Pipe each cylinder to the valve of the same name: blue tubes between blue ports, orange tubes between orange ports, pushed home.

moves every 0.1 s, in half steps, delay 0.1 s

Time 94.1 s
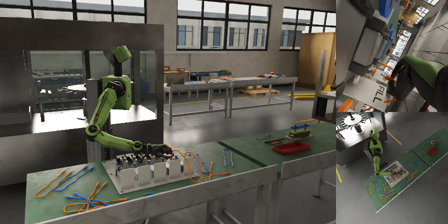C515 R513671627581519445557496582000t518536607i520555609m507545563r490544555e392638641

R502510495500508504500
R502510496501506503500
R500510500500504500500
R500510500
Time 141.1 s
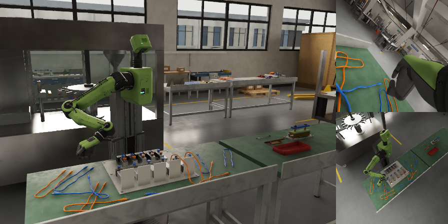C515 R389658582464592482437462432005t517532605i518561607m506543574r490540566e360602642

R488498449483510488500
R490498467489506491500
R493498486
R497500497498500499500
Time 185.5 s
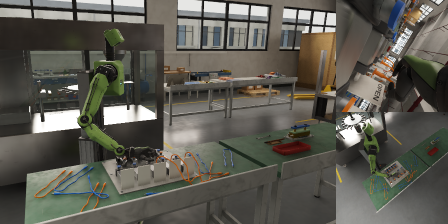C515 R488669618581510442558499581010t517529606i518565607m506543574r490540566e378622647

R478454519492476492500
R482462516494480495500
R485472513494484495500
R491482509495490496500
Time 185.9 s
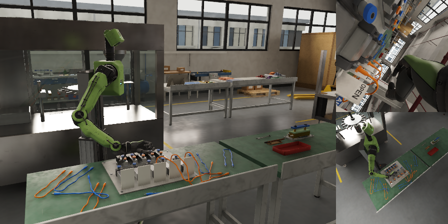C515 R483658623591502458542502591010t517529606i518565607m506543574r490540566e372612639

R496490505
R499496502500498500500
hold
hold
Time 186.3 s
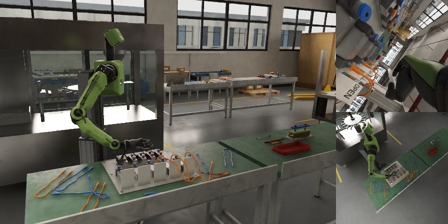C515 R482656624592500462538502592010t517529606i518565607m506543574r490540566e372611638

R498498499507498503500t500501500i500499500
R494496499515496507500t501505498i501495498m500500499r500500498
R488494501522492510500t500503499i500498499m500501500r500500499
R486492502527490512500t500500501i500501501m500500501r500500501
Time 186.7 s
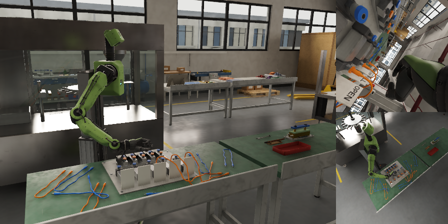C515 R482655624593506464536496593006t518531605i518562606m506543573r490540565e371608636

R488490501529490513500m500500501
R488490501530492516500t500498501r500500501
R486492502529492518500
R486490502528490517500
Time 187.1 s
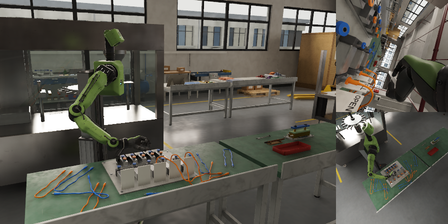C515 R479654624594522473531481593008t518530607i518564608m506543574r490540566e371604632

R486490502528492517500
R486492502529492518500
R485492504529492519500
R485492504527492519500
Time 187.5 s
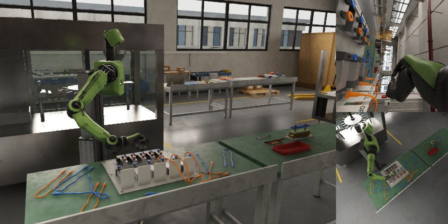C515 R476653626591538486529465589009t518530606i518564608m506543574r490540566e372598627

R482494505527494519500
R480498506529494519500
R476500509529496518500
R474502510530498516500
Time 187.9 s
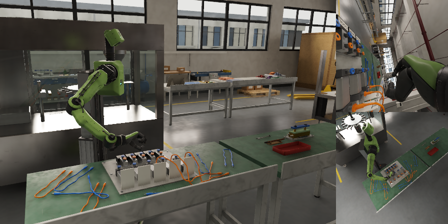C515 R471653628584554502531449580009t518530606i518564608m506543574r490540566e372592624

R474504510527498512500
R474504508525498509500
R480504506519500506500
R486504507513500506500
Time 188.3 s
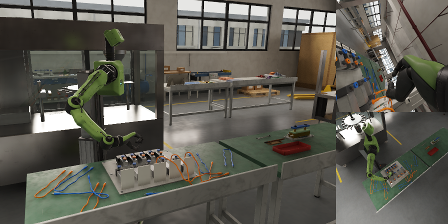C515 R465654630579560515535436569009t518530606i518564608m506543574r490540566e371593625

hold
hold
hold
hold
hold
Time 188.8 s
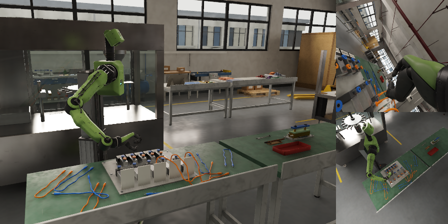C515 R464654631578560517536434566009t518530606i518564608m506543574r490540566e370593625

B500500506
B500500516
B500500529
B500500539
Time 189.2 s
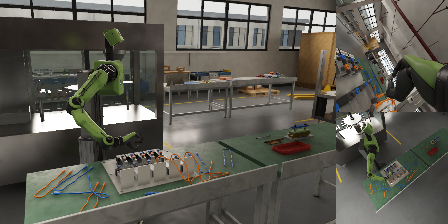C515 R468654634577560521533434568009t518530606i518564608m506543574r490540566e376593624

B500500549
R501498503 B500500558
R501498503 B500500565
B500500570
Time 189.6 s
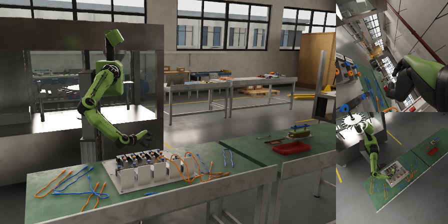C515 R486654649572560534521434573009t518530606i518564608m506543574r490540566e396593623

B500500574
B500500576
R499498502500500500500 B500500577
B500500576
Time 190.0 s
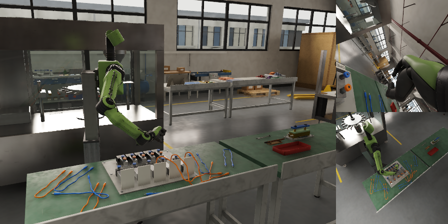C515 R504654674563560549504434575009t518530606i518564608m506543574r490540566e422593628

R499500502 B500500572
B499500567
B499500561
B500500554
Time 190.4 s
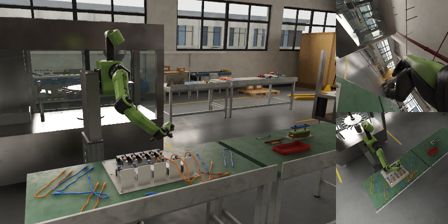C515 R514654697552560560490434575009t518530606i518564608m506543574r490540566e440593635

B500500545
R501500498 B500500534
B500500523
R499500497 B500500511
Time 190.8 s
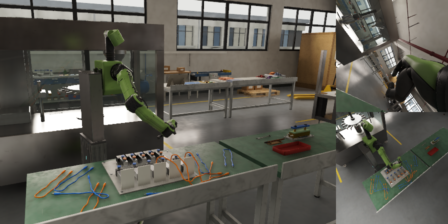C515 R519654713544560566480434573009t518530606i518564608m506543574r490540566e454593643

B504500504
B513500504
B526500509
B538501514
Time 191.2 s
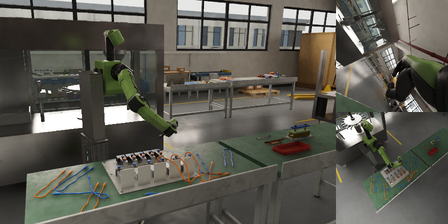C515 R523654718543560568478434572009t518530606i518564608m506543574r490540566e462593649

B548501518
B556501520
B560501522
B562501524
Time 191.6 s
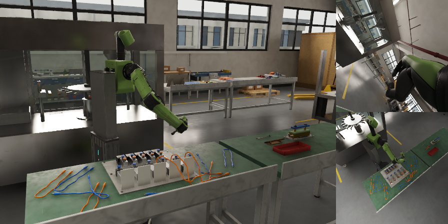C515 R541654739539560570474434571009t518530606i518564608m506543574r490540566e480593662

B561501523
B557501522
B550501520
B541501516
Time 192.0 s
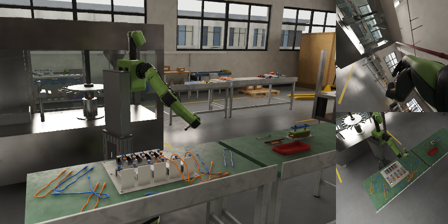C515 R564655768533561572469435569009t518530606i518564608m506543574r490540566e511593690

B529501511
B516500506
hold
hold
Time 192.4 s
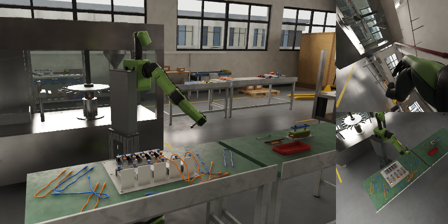C515 R570654777531561573468435568009t518530606i518564608m506543574r490540566e519593697

hold
hold
hold
hold
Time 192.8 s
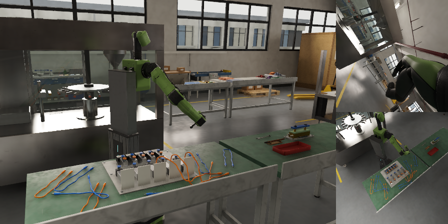C515 R569654776532560573468434568009t518530606i518564608m506543574r490540566e519593697

hold
hold
R497500488499498508500
R494500473494496517500
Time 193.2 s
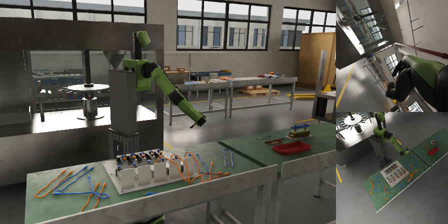C515 R569654775530561573469434568009t518530606i518564608m506543574r490540566e519592697

R491502461493492525500
R489500451491492531500
R489500447489494535500
R488500444489496535500
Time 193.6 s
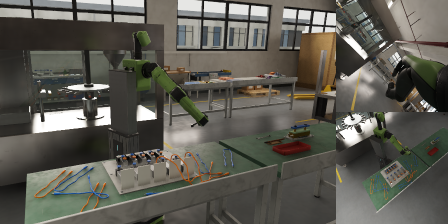C515 R566655765511571570480433571009t518530606i518564608m506543574r490540566e522586696

R487502446487496534500
R486500448486498536500
R489500447486500536500
R489502447485502533500
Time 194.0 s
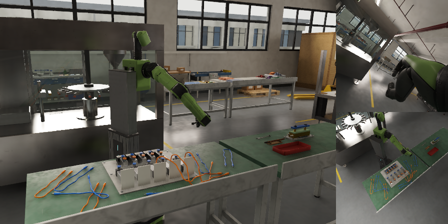C515 R562655753491578562497437578009t518530606i518564608m506543574r490540566e525581695

R489502447484504532500
R487502446484506532500
R487502446484506532500
R487504446482508531500
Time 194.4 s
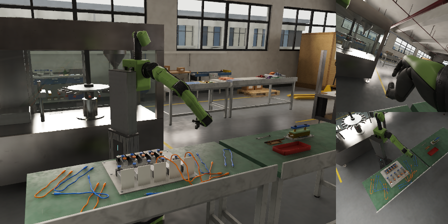C515 R559656740474580554515448584009t518530606i518564608m506543574r490540566e526577695

R488506444482512529500
R486508443482514529500
R485512445481516527500
R487516446480518524500
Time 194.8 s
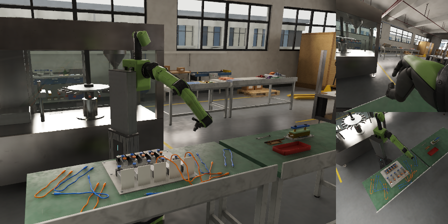C515 R556658729462580547531463588009t518530606i518564608m506543574r490540566e525575694

R489522447482522520500
R487530450484526517500
R488538453483530514500
R488542458484532511500
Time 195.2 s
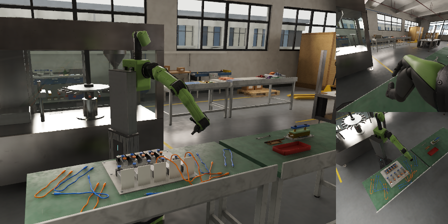C515 R553663718458580544552481584009t518530606i518564608m506543574r490540566e522576692

R489546460486532507500
R489550465485532504500
R489554466485532504500
R490556467486534502500
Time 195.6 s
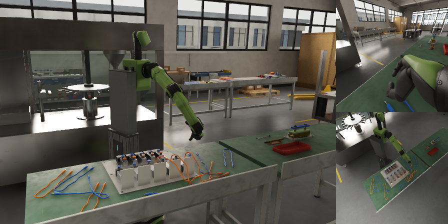C515 R550674709465582545572493570009t518530606i518564608m506543574r490540566e515581690

R490558469486534502500
R491558472486532502500
R492552474486530502500
R493546477488526501500
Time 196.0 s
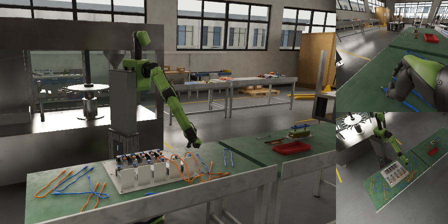C515 R548686702474586544587501549009t518530606i518564608m506543574r490540566e506587689

R495534482491518500500
R497524488493512501500
R498512495496506500500
R500504500
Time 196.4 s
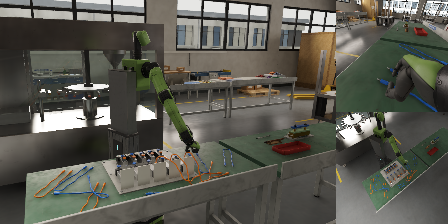C515 R547693699479589541593505537009t518530606i518564608m506543574r490540566e502591689

R502500501500500500500
R500500500
R499502502
R496514514502502496500
R494528524501504494500
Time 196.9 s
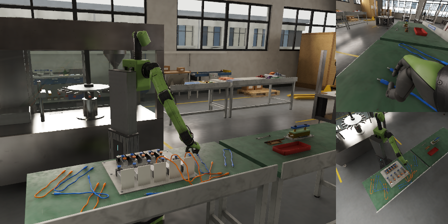C515 R547694700481589542593503537009t518530606i518564608m506543574r490540566e501593690

R492530523498504495500
R494526517495504496500
R498522510495504498500
R498518504495504498500
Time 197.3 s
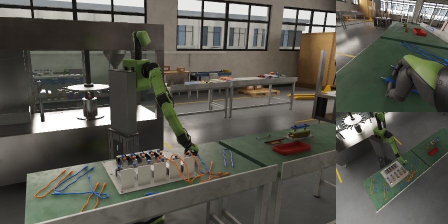C515 R546700704485590540594501533009t518530606i518564608m506543574r490540566e498597691

R500514500496504498500
R501510498496502498500
hold
hold
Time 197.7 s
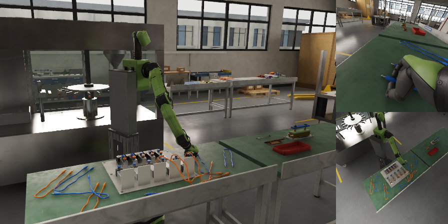C515 R547702704487592538595500532009t518530606i518564608m506543574r490540566e497598692

Rt500504500i500496500
Rt500505500i500495500
hold
Ri500495500
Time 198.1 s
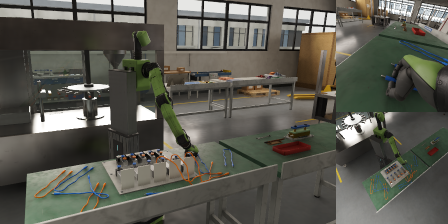C515 R547702704487592538595500532004t518533606i518562608m506543574r490540566e497598692

Ri500495500
Rt499502500
Rt499500500i500499500
Rt501509495i502490495m500500498r500500498
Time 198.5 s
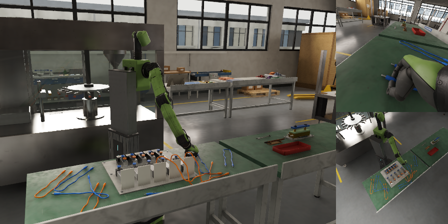C515 R547702704487592538595500532001t518534606i518559608m506543574r490540566e497599692

Rt502520487i504481487m500500497r500500497
Rt504526480i506475480m500500497r500500497
Rt504525482i506476481m500500497r500500497
Rt504526482i506475481m500500497r500500497
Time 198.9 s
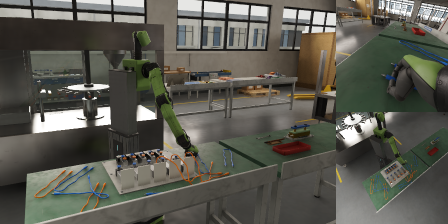C515 R547703704487592538595500532000t518537605i519557607m507543571r490540563e497599692

R497496501m500500497r500500497
R500480500504496506500m500500497r500500497
R500460500507490510500t503524483i506476482m500500497r500501497
R502446501509486515500t502520486i505479485m500500497r500501497
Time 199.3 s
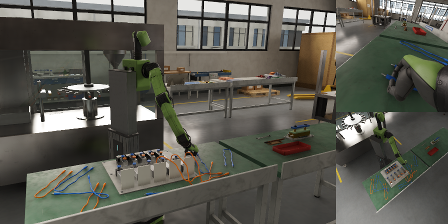C515 R546698703482590539594503535000t518538605i519557607m507543567r490541559e499594690

R501444503511486516500t502516489i504482488m500500497r500501497
R501454503510488513500t501512493i503486492m500500497
R499468502507492510500t501511494i503487493r500501498
R497482501504496506500m500501498
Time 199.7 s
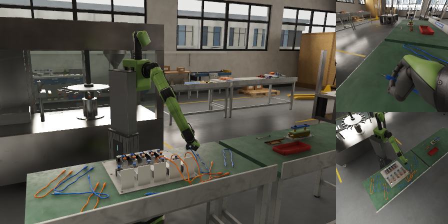C515 R546689704471586542590509543000t518537605i519557607m507543563r490542556e504587688

Rm500502499r500502500
Ri503487492
hold
R504500500
R521502492492502499500
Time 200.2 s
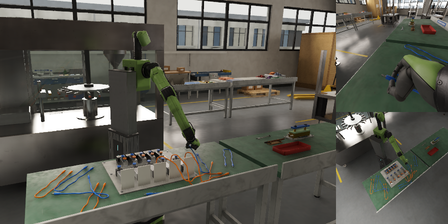C515 R546688704469585543589510544000t518536606i519557607m507545562r490544556e506585688

R541502481484506497500
R562502473476510496500
R578502467468514492500
R582500464467518492500
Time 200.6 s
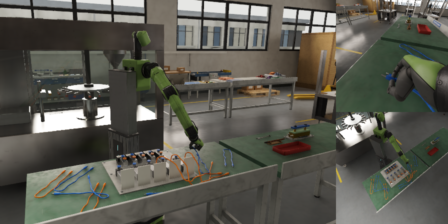C515 R557688699474591532592514537000t518536606i519557607m507545562r490544556e512583689

R580496463469518491500
R578492463471520487500t502515491i503485490r500499500
R575490464472522485500t502512493i503487492
R570488466472522483500t502513493i503486491
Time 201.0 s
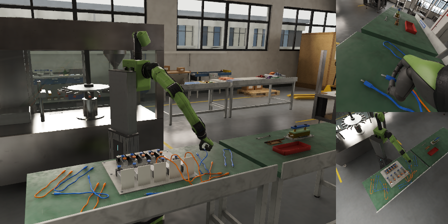C515 R574687690484598513597513519000t518537605i519557607m507545562r490543556e518580691

R568486469474524484500
R566482470477526483500
R562478469478524481500t501512494i503487492
R557476471480524480500t501513493i503486491
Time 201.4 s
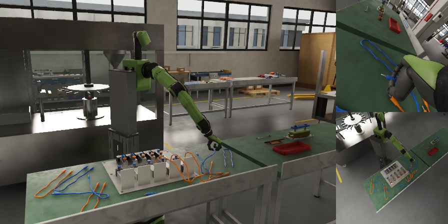C515 R588684683496600499600504502000t519536605i519557607m507545562r490543556e521579692

R554474472483526479500t501512494i503487492
R552470473483528479500
R548468475483528479500
R546464477486528478500
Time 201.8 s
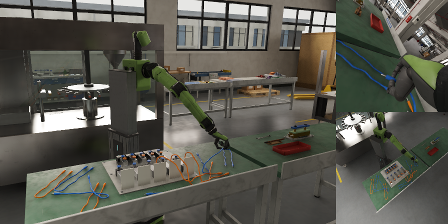C515 R600678676509598484598488482000t518536605i519557607m507545562r490543556e523580694

R543462478486528478500
R540460479487528479500
R538458480490528478500
R535454481490530478500
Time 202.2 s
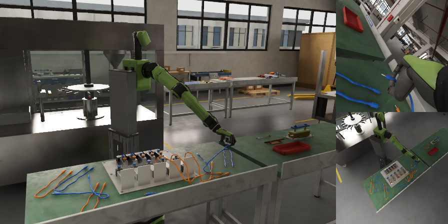C515 R611669669521593470587468462000t518536605i519557607m507545562r490543556e526582697

R532450482490530478500
R530448483490530478500
R529444484492530479500t501513493i503486491
R524442485492530479500t502516491i504484489
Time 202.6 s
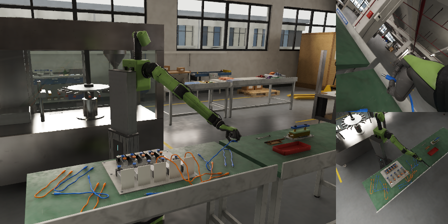C515 R618658664527587458569452446000t518536605i519556607m507545562r490543556e529584700

R520440485494530480500t502519488i504481486
R519438487495530478500t503522486i505479484
R516434488496530479500t503524484i505477482
R514430489496532480500t504526481i506475479
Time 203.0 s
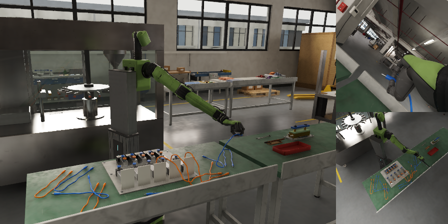C515 R623645661529580448547440435000t519537605i519556607m507545562r490543556e533584703

R509430489495532482500
R506438492496526485500
R505448494499518488500
R503450493500516491500
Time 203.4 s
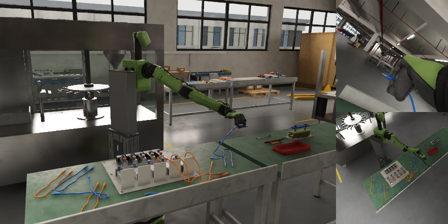C515 R626631658527575440524434429000t519537605i519556607m507545562r490543556e537583706

R501450494500516491500
R502448496500514491500t502522485i505478482
R504446495499512493500t502518489i505481486m500501498r500501498
R502444495499512493500t501514492i503484489
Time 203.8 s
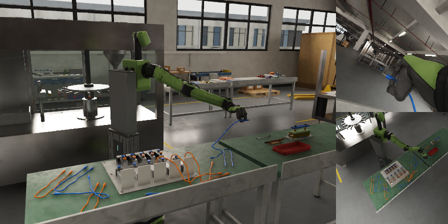C515 R626619657525573437511433427000t519537605i519556607m507545562r490543556e540579708

R502446495499514493500t501511495i503487492m500500499
R502446496498512495500m500499501r500500501
R500442496498512495500
R497424492499516493500
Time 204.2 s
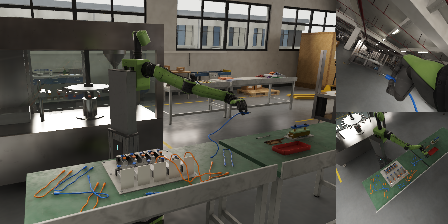C515 R627609655523572434502432427000t519536606i519556607m507546561r490544554e542576709

R494406489500520491500
R488400488500520491500e512458503
R486400487501518492500
R484402486501514492500t501514493i503486491m500500501
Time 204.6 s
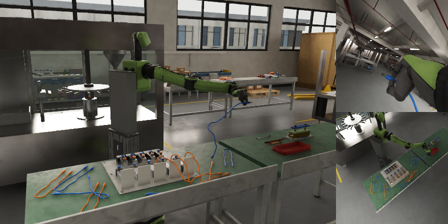C515 R625587653518570431487432428000t519536606i519556607m507545561r490544555e545565709

R482414487502512495500t501517490i504484488
R481418489502510496500t502520488i505482486
R483432490500508496500t501516491i503485489
R489460495499504497500t501515492
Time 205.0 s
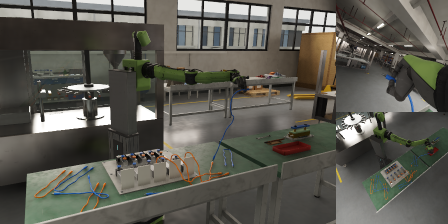C515 R622570650515571431478434428000t519536606i519556607m507545562r490544555e546559709

R496486500500502500500t501517490i504482487
R499498502t502520487i504480484
Rt503523485i505478482
R500500500t504525483i506476480
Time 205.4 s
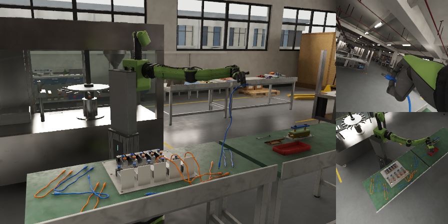C515 R620565649514571431476435428000t519537605i519556607m507545562r490544555e545556709

Rt503526481i506475478
hold
Rt503526482
R497490501
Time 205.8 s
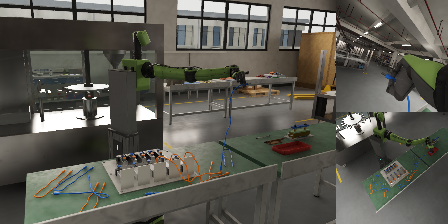C515 R620565649514571431476434428000t519537605i519556607m507545562r490544555e545556709

R491468496501502498500
R487454494501504498500
R485454493
R488462497500502500500t503524483i506476479
